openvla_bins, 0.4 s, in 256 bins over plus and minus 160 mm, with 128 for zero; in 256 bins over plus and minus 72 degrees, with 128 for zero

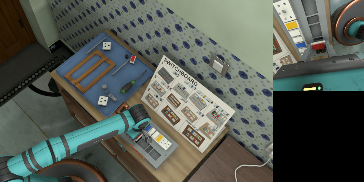R 7 210 1485, 0 47 88, -70 63 -34, 44. Camera 1500, 0 -47 -88

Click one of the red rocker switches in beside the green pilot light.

128 134 139 129 128 128 79
